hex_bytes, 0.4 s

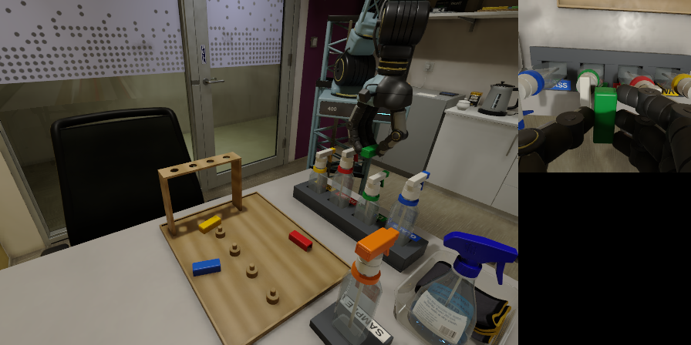R 303 253 643, 0 100 0, -56 0 83, 19, tips 0 -22 175, 30 20 178, 0 20 178, -30 20 178. Base. Camera 508, 1 47 88, 100 -2 0

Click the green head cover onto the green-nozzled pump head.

76C7D68EE800800800F83800800800800800800800800800800800800800800800
